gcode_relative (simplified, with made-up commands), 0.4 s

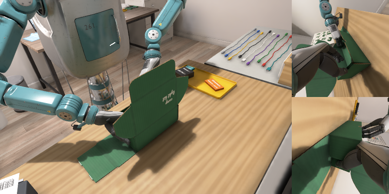R 523 -215 31, 80 -2 -60, 3 100 0, 0, tips 12 38 124, 22 51 125, 4 51 125. L 478 -25 93, 49 0 -87, -11 99 -6, 30, tips 14 -23 124, 21 -66 125, 4 -70 125. Base. Camera 901 -465 537, -59 54 -60, 72 69 -8

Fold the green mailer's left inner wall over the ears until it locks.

T2 G91 G1 X9.8 Y-24.0 Z13.7 A-0.8 B17.1 C7.8 S40.3
T2 M100 (thumb) 0.4 2.2 -0.2
T2 M100 (index) 0.0 -7.2 -0.1
T2 M100 (middle) 0.0 -5.6 0.1
